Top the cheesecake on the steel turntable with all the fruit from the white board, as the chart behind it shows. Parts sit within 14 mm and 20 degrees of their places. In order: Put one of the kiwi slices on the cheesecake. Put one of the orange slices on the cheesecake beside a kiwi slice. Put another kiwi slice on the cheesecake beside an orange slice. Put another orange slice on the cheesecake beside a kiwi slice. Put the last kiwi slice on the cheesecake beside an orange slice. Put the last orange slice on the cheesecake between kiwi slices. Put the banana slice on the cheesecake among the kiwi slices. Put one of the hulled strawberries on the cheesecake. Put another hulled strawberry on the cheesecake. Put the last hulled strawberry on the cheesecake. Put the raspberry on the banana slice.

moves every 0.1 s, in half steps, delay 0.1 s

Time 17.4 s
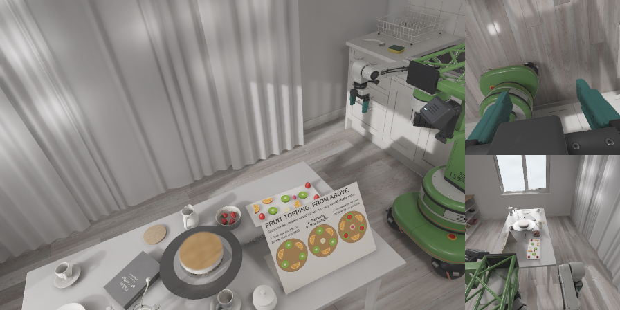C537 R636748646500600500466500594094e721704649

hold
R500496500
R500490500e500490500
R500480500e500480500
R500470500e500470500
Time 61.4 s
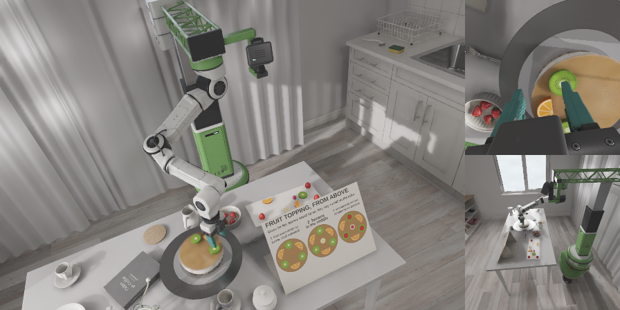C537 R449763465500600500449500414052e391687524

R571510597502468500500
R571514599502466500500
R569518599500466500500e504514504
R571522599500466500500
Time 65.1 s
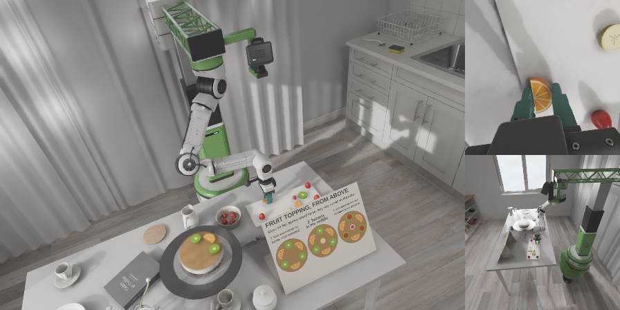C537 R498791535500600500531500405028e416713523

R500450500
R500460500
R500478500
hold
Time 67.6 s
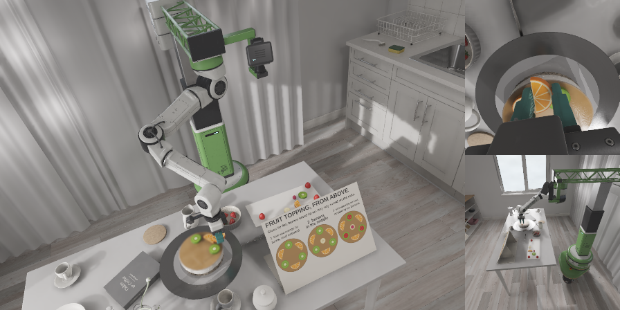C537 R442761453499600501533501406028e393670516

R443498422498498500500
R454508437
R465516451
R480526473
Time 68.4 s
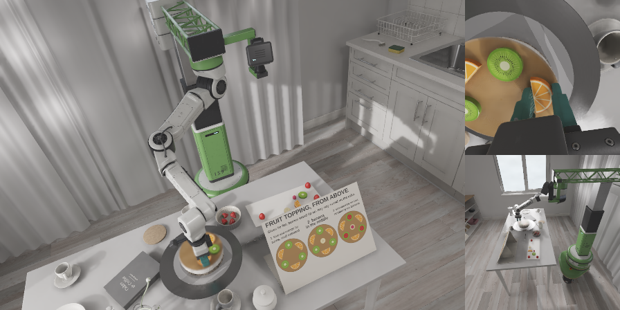C537 R431768437499600500534500406028e402676511

R500504500500500500500
hold
R500498502
hold
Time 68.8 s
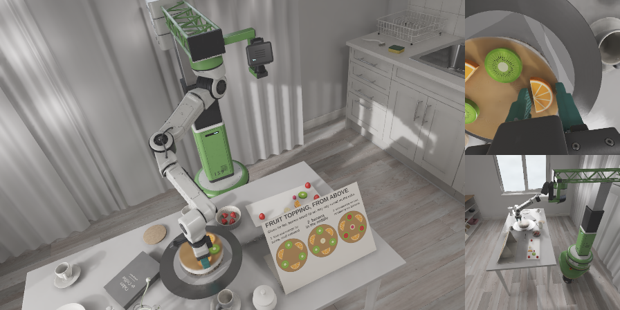C537 R431769437499600500534500406038e402677511

R500498500
hold
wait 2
R500488500
R504476502
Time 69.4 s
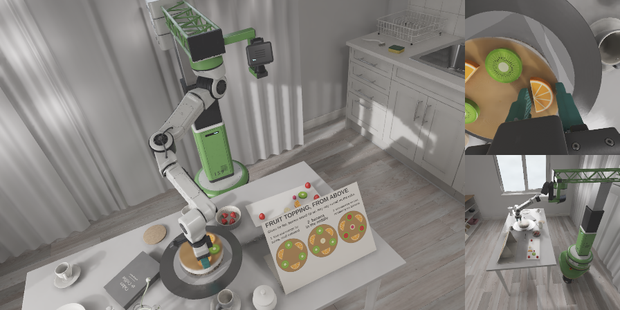C537 R432768437499600500534500406038e402676511

R517470515500502500500
R534476532500506500518
R559484552500508500500e479482511
R577492569500510500500e483486509
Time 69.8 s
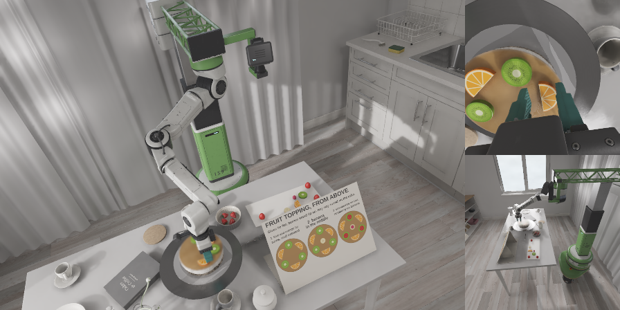C537 R438763444499600500531500405038e398673513

R589498580500512500500e489498507
R595504583500514500500e498508504
R596508585502514498500e506514498
R596510587502512498500
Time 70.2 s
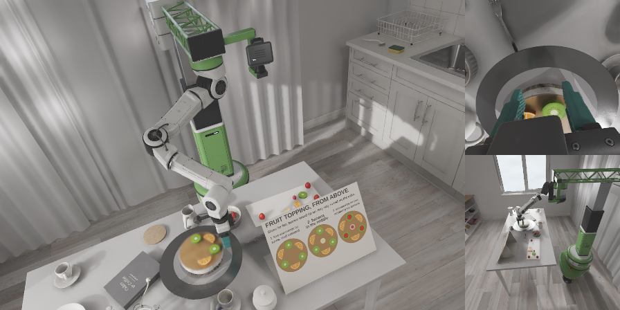C537 R457764461499600500522500402056e397673514

R594510585500512500500
R596514585500512500500
R594514585502512500500
R594516585502512498500e543536483
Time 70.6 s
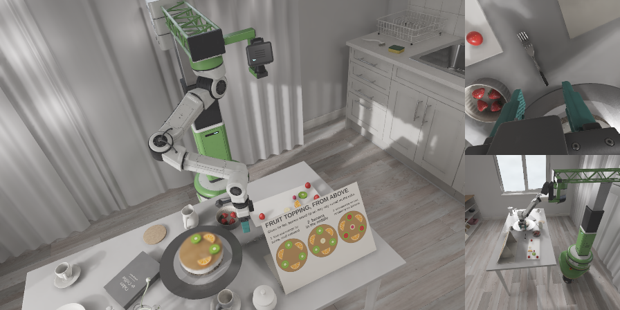C537 R477767480499600500513500401056e403680512

R594516585500514498500
R594518585500514500500
R594518585500512500500
R595520583500512500500
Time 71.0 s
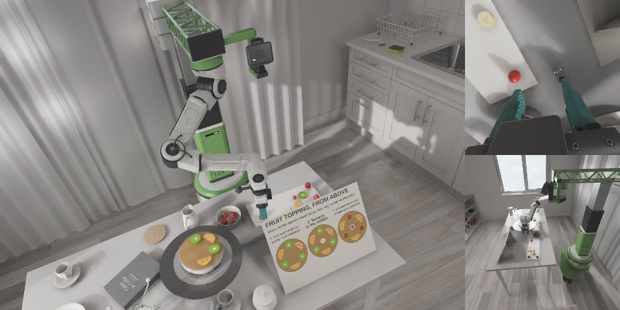C537 R499771500499600500502500400056e414690509

R595522583500512500500e579552489
R595522583500512500500e585550494
R595524583500512500500e588552500
R593526583500514500500e592554508
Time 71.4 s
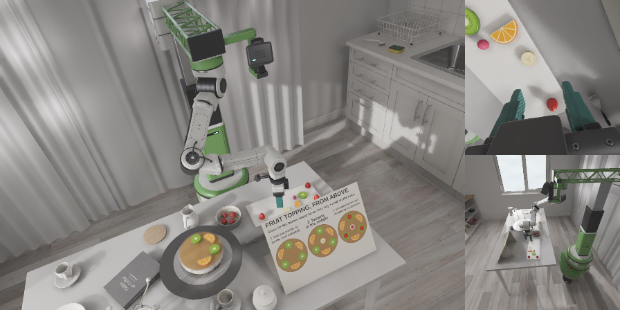C537 R518776518499600500493500400056e432701509

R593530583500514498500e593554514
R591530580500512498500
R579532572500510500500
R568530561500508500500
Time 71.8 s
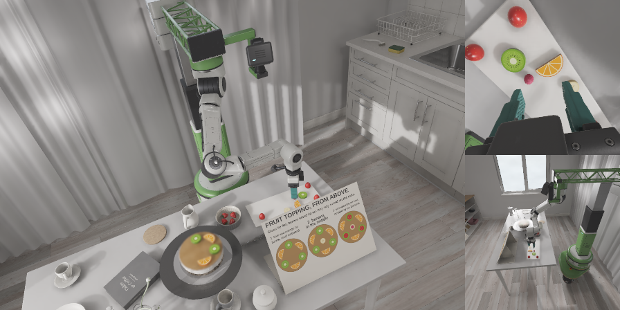C537 R534782533499600500485500401056e452712513

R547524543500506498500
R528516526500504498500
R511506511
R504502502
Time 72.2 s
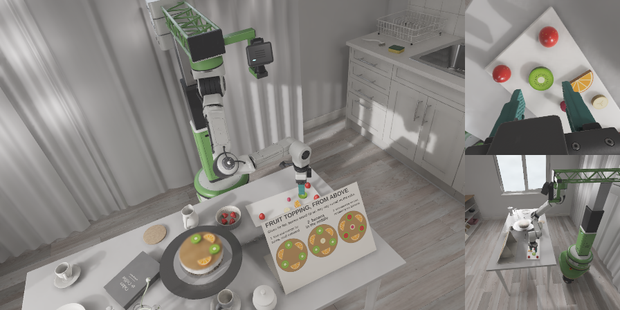C537 R541786539499600500482500402056e459716517

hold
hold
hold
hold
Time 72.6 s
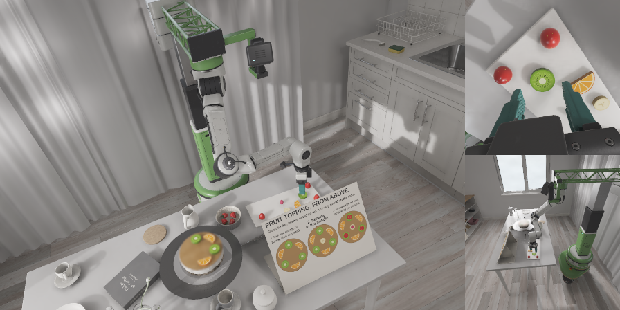C537 R541786539500600500482500402056e459716517

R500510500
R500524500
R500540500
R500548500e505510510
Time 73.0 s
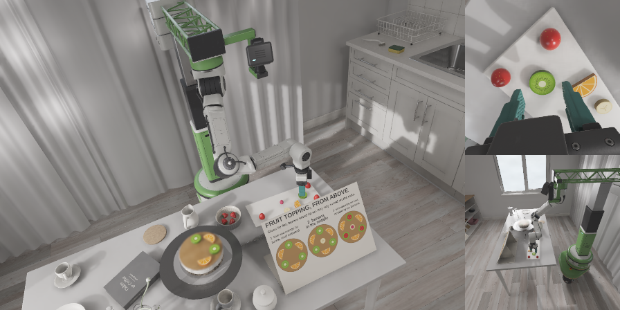C537 R541790539500600500482500402056e459718518

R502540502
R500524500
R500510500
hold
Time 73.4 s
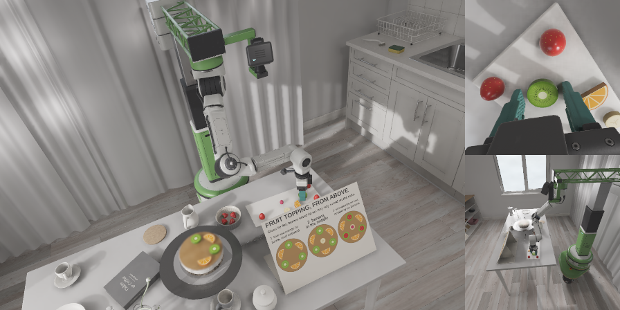C537 R541797539500600500482500402056e460719520

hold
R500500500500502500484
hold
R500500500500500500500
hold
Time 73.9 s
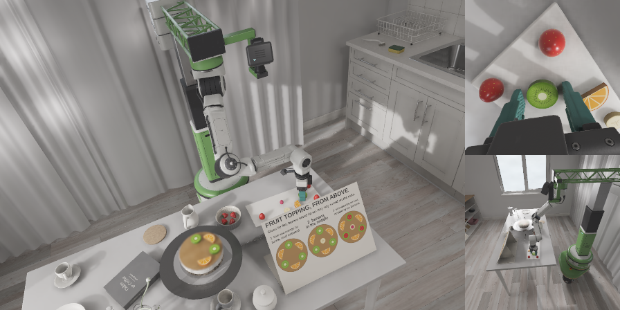C537 R541797539500600500481500402056e460719520

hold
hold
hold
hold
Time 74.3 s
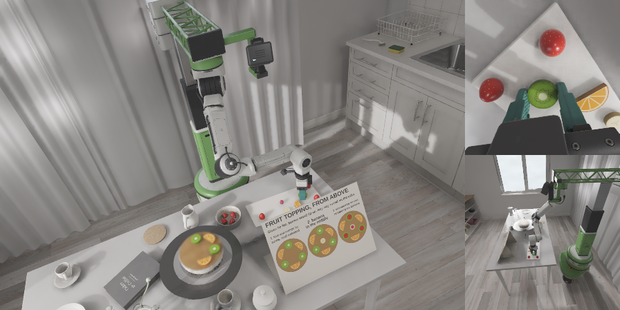C537 R541797539500600500482500402040e460719520

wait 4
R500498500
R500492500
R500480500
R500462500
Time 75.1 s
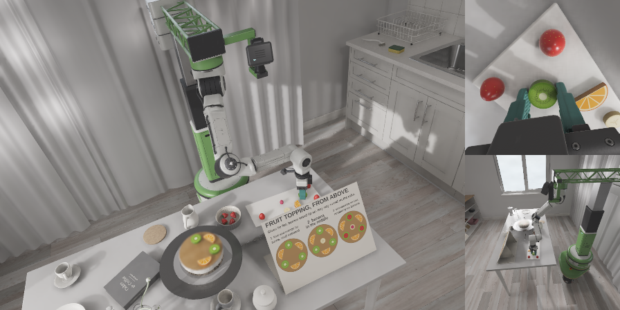C537 R541795539500600500482500402040e460719519

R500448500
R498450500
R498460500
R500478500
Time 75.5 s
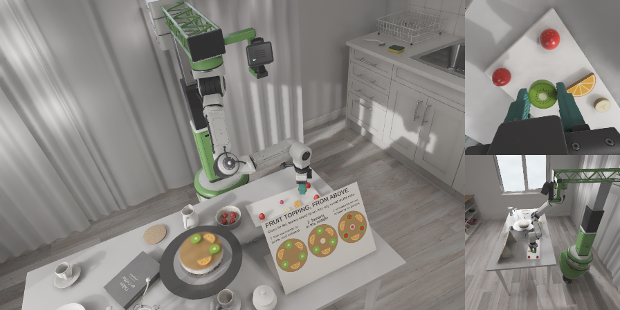C537 R541785539500600500482500402040e459716517

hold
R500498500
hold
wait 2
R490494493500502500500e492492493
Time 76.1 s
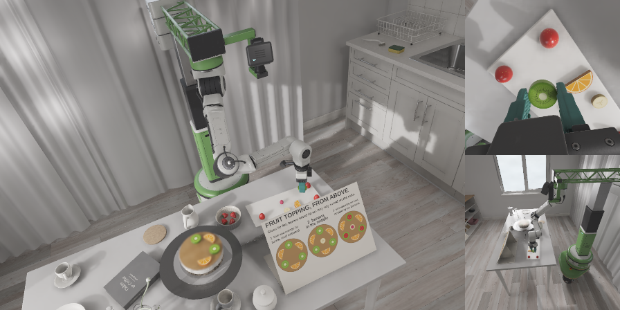C537 R541784539500600500482500402040e459716517

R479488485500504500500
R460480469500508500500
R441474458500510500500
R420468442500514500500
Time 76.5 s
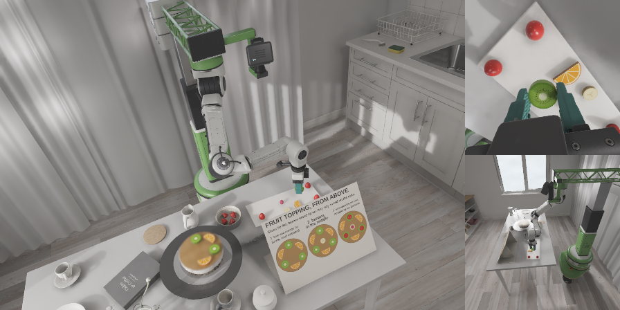C537 R533780533500600500477500403040e450713514

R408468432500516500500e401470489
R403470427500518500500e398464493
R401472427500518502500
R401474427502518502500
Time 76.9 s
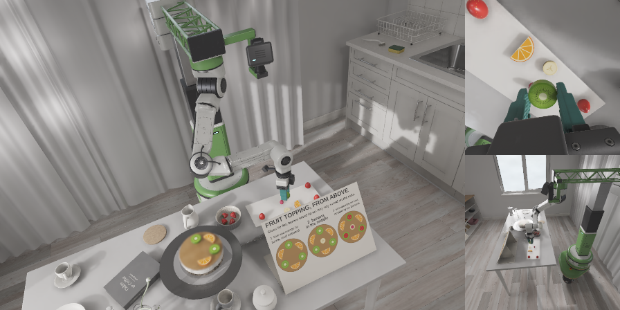C537 R514774518500600500465500406040e429707513

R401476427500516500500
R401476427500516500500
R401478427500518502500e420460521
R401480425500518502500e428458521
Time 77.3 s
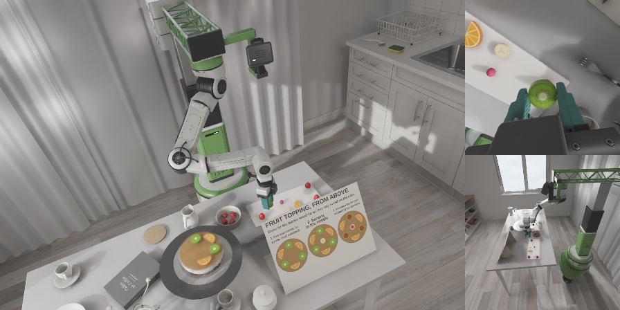C537 R491769500500600500452500412040e410699517

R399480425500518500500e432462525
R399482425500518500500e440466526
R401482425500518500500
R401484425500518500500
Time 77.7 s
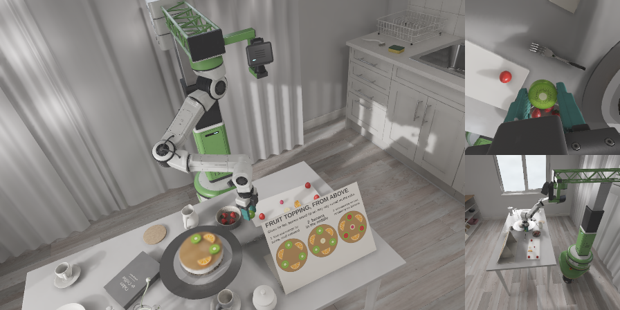C537 R473765485500600501442501418040e396692522

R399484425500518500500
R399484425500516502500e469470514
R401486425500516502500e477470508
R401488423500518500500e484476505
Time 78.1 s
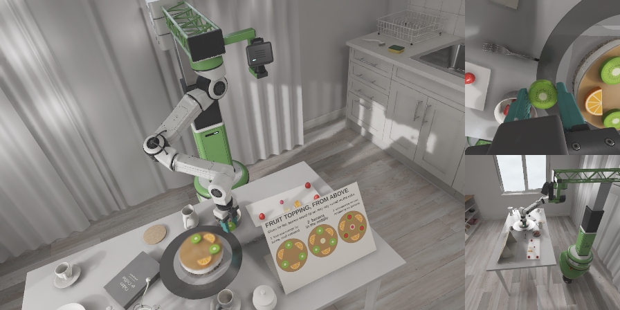C537 R452762469500600501432501426040e390686525

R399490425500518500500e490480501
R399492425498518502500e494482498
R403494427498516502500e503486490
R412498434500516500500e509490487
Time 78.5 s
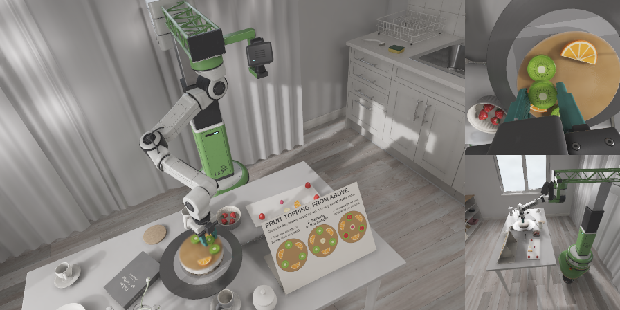C537 R429761451500600501423501437040e389683524

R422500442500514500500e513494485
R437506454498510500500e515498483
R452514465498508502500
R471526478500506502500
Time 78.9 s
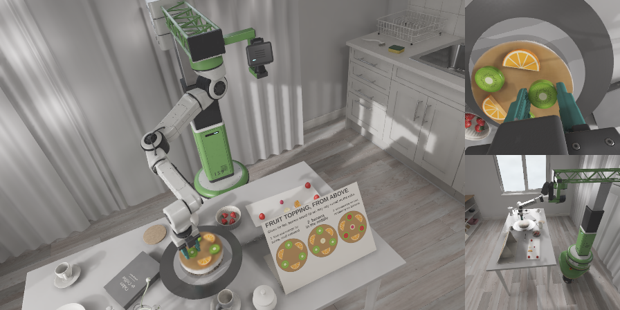C537 R418762442500600501418501442040e392682521

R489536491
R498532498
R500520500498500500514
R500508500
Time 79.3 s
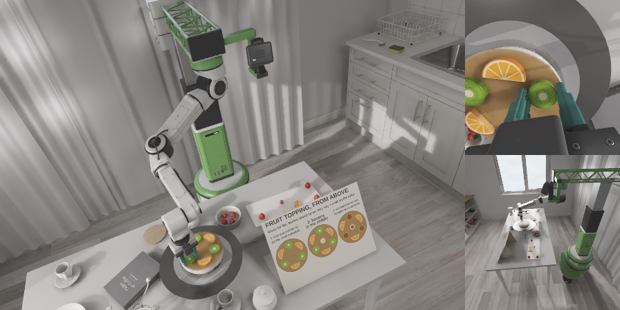C537 R416768440500600501418501443040e395685520

R500504502
hold
hold
hold
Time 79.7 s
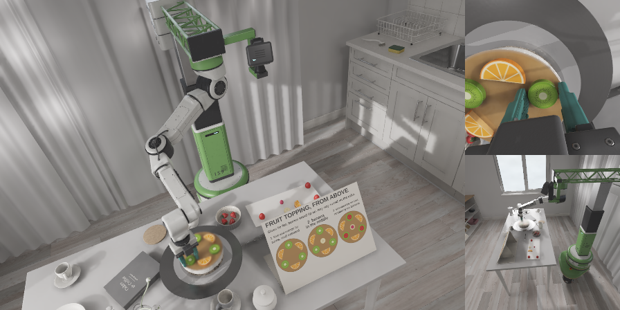C537 R416769441500600500418500443054e395686520

hold
hold
hold
R500486500
R504474502
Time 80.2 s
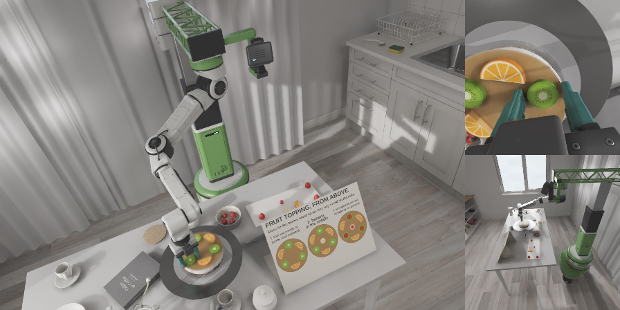C537 R416767441500600500418500443054e394685520

R519470513500502500500
R542476529500504500485e481488513
R571484549500504500500e481496517
R592492564500506500500e485508517
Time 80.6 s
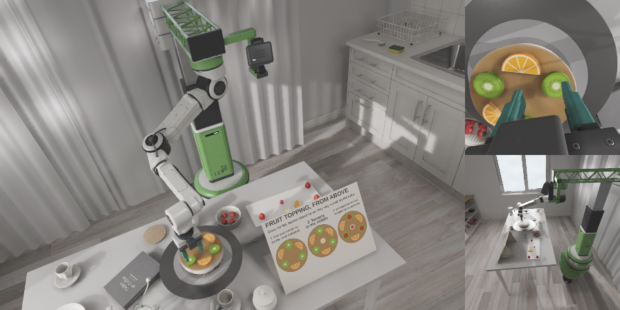C537 R424763446500600500416500445054e391683523

R605502571502508500500e493516516
R607506574502508500500e503524508
R609510574502506498500e512528503
R611512574500506498500e518532499
